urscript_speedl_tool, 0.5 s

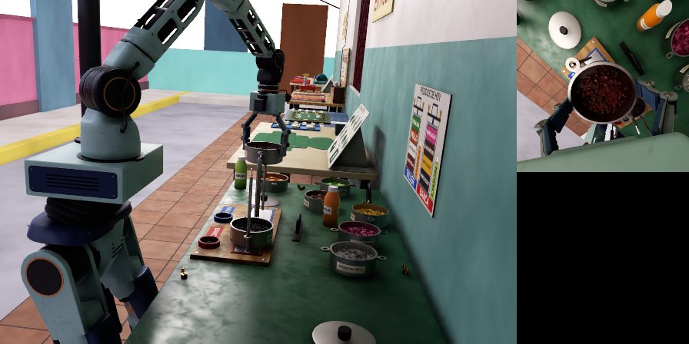R 35 310 1476, -1 100 0, 84 1 -54, 123. Base. Camera 548, 1 25 97, 100 -5 0

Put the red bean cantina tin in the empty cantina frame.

speedl(in_tool([0.000, 0.000, 0.026, 0.00, 0.00, 0.00]), a=5)
rq_move(47)
set_base([0.000, 0.000, 0.000])
